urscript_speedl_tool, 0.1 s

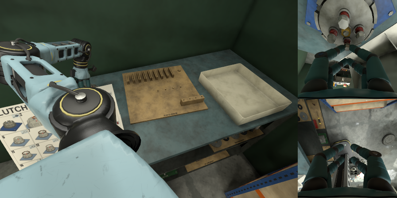R 461 363 -100, 0 100 0, 25 0 -97, 15, tips 19 -16 131, 19 15 131, -19 16 131, -19 -16 131. L -353 515 503, -24 91 -35, 83 0 -56, 7, tips 20 11 130, 19 -12 131, -19 -4 128, -19 5 128. Base. Head 58 49. Camera 636, 0 75 66, 100 0 0

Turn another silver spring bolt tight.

speedl(in_tool([0.000, 0.000, 0.000, 0.00, 0.00, 0.00]), a=5) # right
rq_move(221) # right
set_thumb([0.000, 0.000, 0.000]) # right
set_index([0.000, 0.000, 0.000]) # right
set_middle([0.000, 0.000, 0.000]) # right
set_ring([0.000, 0.000, 0.000]) # right
speedl(in_tool([0.000, 0.000, 0.000, 0.03, -0.03, 0.06]), a=5) # left
rq_move(255) # left
set_thumb([0.000, 0.000, 0.000]) # left
set_index([0.000, 0.000, 0.000]) # left
set_middle([0.000, 0.000, 0.000]) # left
set_ring([0.000, 0.000, 0.000]) # left
set_base([0.000, 0.000, 0.00])
set_head([0.00, 0.00])
